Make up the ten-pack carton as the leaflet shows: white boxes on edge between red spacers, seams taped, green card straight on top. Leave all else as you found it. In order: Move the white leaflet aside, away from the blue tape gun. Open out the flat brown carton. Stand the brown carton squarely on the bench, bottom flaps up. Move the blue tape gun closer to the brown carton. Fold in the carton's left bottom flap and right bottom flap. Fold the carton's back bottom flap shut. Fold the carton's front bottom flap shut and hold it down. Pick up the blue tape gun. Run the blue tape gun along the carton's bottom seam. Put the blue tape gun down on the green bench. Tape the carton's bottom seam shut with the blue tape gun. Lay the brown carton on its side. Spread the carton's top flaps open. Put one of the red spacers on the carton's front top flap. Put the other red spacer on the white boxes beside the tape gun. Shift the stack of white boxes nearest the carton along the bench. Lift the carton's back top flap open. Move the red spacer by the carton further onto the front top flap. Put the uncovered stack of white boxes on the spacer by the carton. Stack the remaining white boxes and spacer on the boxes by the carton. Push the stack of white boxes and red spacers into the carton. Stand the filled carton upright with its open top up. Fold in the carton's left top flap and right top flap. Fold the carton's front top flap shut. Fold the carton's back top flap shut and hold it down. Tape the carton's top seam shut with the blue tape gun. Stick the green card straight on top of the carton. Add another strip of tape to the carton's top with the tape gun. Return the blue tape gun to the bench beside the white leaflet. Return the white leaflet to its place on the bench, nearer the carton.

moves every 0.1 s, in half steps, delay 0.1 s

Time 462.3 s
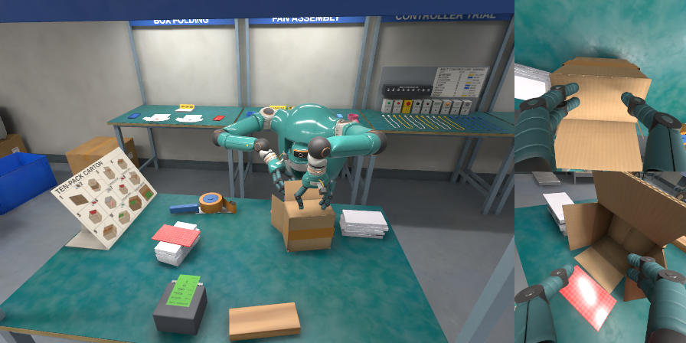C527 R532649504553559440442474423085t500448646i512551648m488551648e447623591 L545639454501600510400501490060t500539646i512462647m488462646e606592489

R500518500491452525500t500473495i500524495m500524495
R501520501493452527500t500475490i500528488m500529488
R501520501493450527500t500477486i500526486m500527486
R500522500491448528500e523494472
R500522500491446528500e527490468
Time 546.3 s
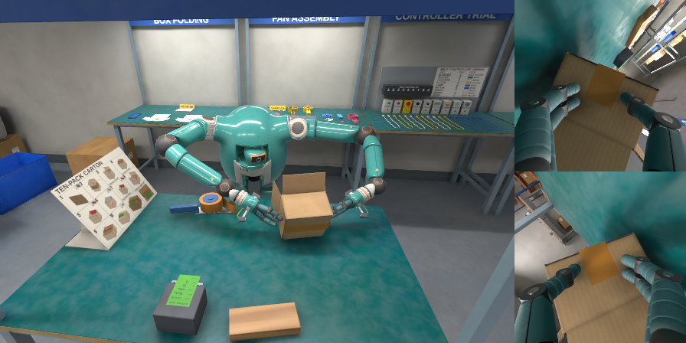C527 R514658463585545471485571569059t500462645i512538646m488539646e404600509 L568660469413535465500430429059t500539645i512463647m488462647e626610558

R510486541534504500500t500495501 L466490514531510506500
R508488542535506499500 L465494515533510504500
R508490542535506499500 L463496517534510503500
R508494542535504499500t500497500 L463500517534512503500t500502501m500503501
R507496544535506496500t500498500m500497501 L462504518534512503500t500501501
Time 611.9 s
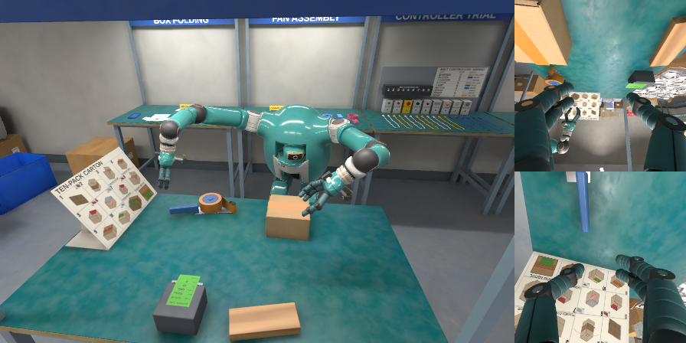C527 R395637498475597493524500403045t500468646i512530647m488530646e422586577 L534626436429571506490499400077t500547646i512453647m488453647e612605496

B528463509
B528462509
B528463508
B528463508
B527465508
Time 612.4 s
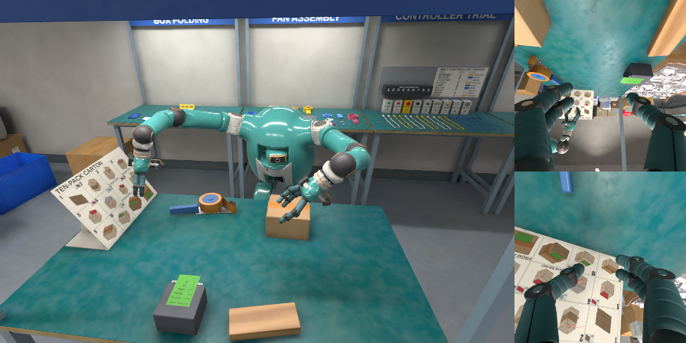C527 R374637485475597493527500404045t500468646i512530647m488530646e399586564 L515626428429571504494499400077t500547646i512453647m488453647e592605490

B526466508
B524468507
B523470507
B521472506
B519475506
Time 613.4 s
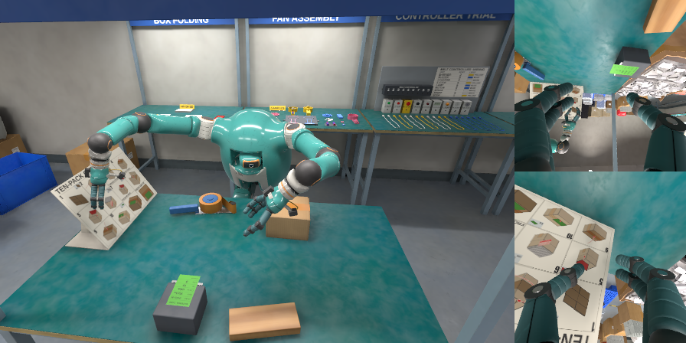C527 R346637465476597492531500405045t500468646i512530647m488530646e366586545 L489626414429571500498499400077t500547646i512453647m488453647e562604480

B503496501
hold
hold
hold
hold
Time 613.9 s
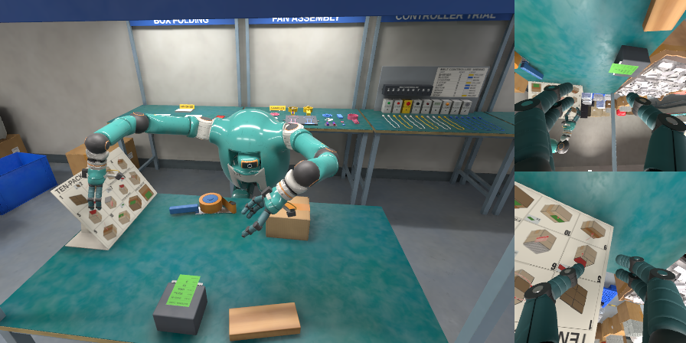C527 R345637464476597492532500405045t500468646i512530647m488530646e363586544 L488626414429571500498499400077t500547646i512453647m488453647e560604479

hold
L476500501501486521500t500496500i500506500m500506500
L453500507505474542500t500490500i500512500m500512500
L452504508510468550500t500490500i500512500m500512500
L453506507512468550500t500490500i500512500m500512500
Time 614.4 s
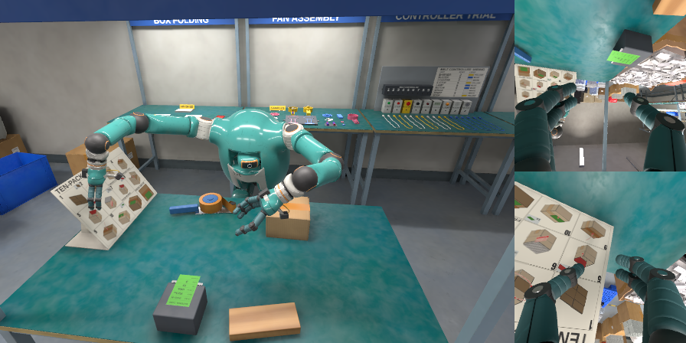C527 R345637464476597492532500405045t500468646i512530647m488530646e363586544 L480626415415552489514504401060t500540646i512462647m488462647e568614482

L455508508517468548500t500488500i500512500m500512500
L453508507521470547500t500488500i500512500m500512500
L452504505524470547500i500507500m500507500
L450498507525470545500t500496499i500504499m500504499
L452498508525468543500t500496500i500503500m500503500
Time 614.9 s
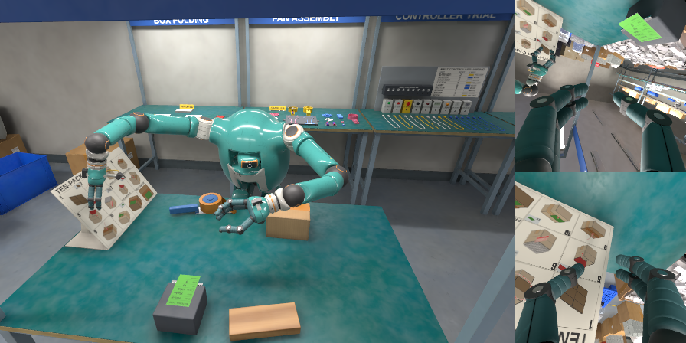C527 R345637464476597492532500405045t500468646i512530647m488530646e363586544 L468626416406518471534530411034t500526646i512475647m488475647e574627485

L452496508527468538500t500497499
L456496507527472536500t500496499i500502500m500502500
L466500505525476534500t500499500e482436482
L469506503527474533500i500501500m500501500e472450483
L465512501532468533500t500499500i500502500m500502500e455472480
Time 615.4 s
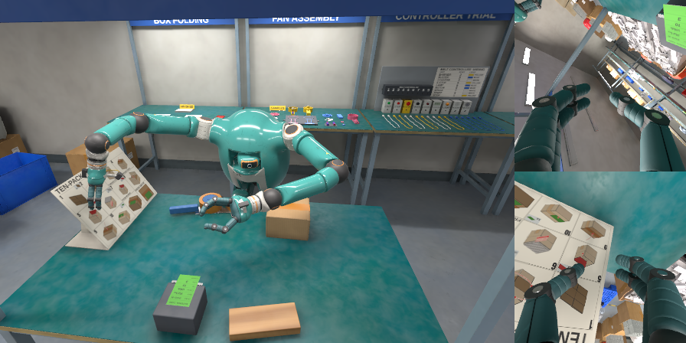C527 R345637464476597492532500405045t500468646i512530647m488530646e363586544 L455626418416495446538566435028t500523645i512478646m488478646e570617482

L459510501534466534500t500497499i500503499m500503499e441494480
L456508504534464531500t500499500i500501500m500501500e434504481
L453500507535464530500
L450500507537462529500t500501501m500499501
L456508504535460527500i500499500
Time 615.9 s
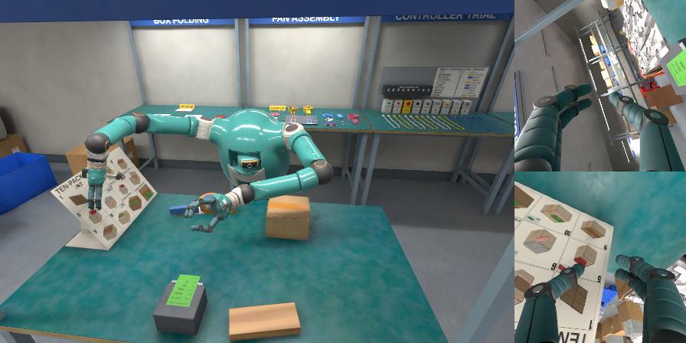C527 R345637464476597492532500405045t500468646i512530647m488530646e363586544 L445627418438494422530590469025t500522645i512479646m488479646e556617478

L463524503537460526500
L476554498534460523500e414540507
L489584491530462519500e424548514
L501604487525466514500e440556519
L511608486523470511500e455556522
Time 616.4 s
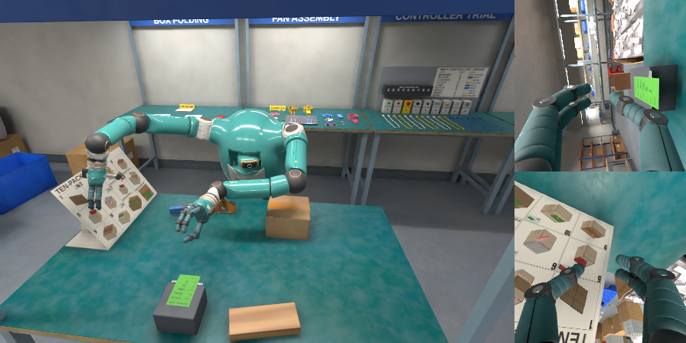C527 R345637464476597492532500405045t500468646i512530647m488530646e363586544 L439642418470511405514599507026t500522646i512479646m488479647e532627479

L518610487520474509500e464554524
L520608489517476506500e470550524
L513572493511484503500e479532515
L504528499
hold
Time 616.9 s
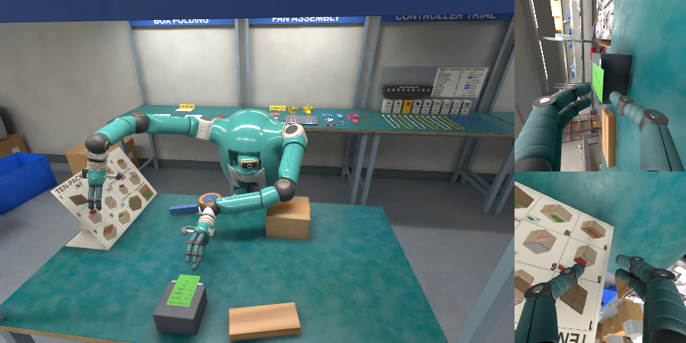C527 R345637464476597492532500405045t500468646i512530647m488530646e363586544 L443667415489524404505597524026t500522646i512479646m488479647e522640485

hold
hold
hold
L500498500
hold
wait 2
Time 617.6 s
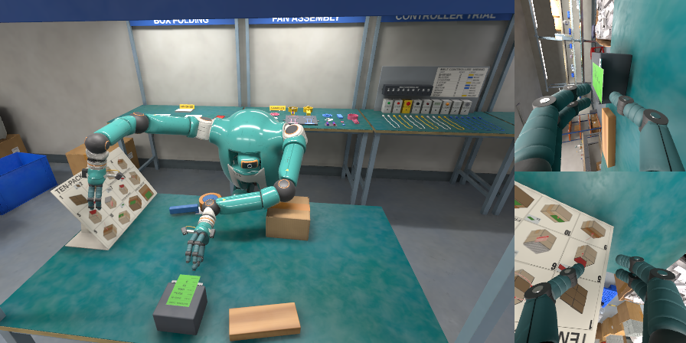C527 R345637464476597492532500405045t500468646i512530647m488530646e363586544 L443667415488524404505597524026t500522646i512479646m488479647e522640485

L497506480
L493512462500498500500
L492514458
L492512463
L496504476
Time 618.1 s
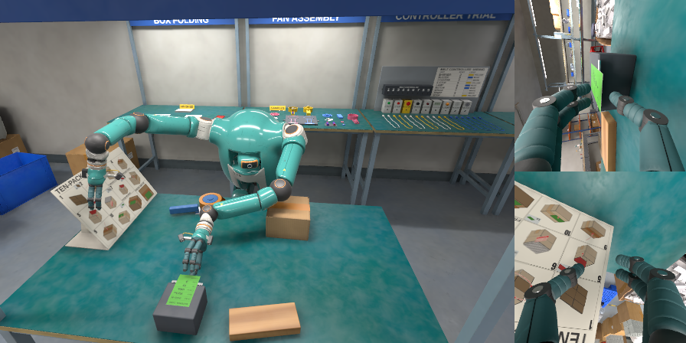C527 R345637464476597492532500405045t500468646i512530647m488530646e363586544 L442670408490524404505597524026t500522646i512479646m488479647e519640486

L499500493
hold
Lt500495500i500504500m500505500
Lm500506500
Lt500494500i500504501m500506500
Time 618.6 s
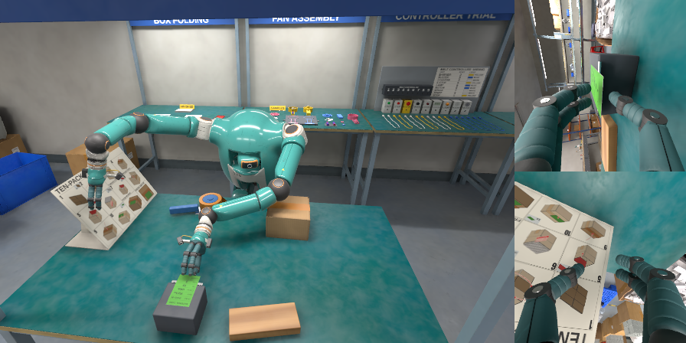C527 R345637464476597492532500405045t500468646i512530647m488530646e363586544 L442670406489524404505597524020t500519646i512481646m488482647e517640486

Lt500494500i500504501m500506500
Lt500495500i500505500m500506500
Lt500495500i500506500m500506500
Lt500495500i500506500m500506500
Lt500495500i500506500m500506500
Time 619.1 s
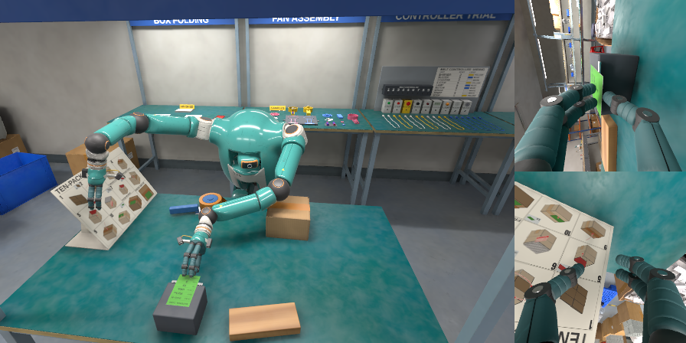C527 R345637464476597492532500405045t500468646i512530647m488530646e363586544 L442670406489524404505597524007t500512646i512487647m488489647e517640486

Lt500495500i500506500m500506500
Lt500495499i500506499m500504499
Lt500495497i500504498m500505497
Lt500486493i500510495m500512494
Lt500479487i500516491m500518490
